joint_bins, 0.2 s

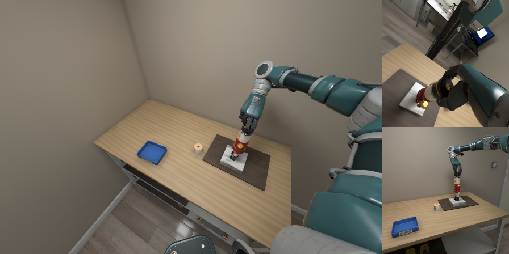R joints 111 62 -120 76 132 -104 -126, 460 -364 305, 0 0 -100, -74 67 0, 47, tips 15 15 124, 24 77 125, 6 78 125, -10 40 60, -21 40 55. Torso joints 840. Base. Camera 134 -24 712, 67 -15 -72, -22 -97 0

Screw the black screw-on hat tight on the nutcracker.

132 151 133 143 135 163 195 87 128 127 129 128 130 128 128 128 128 128 128 127 128 129 128 128 128 128 128
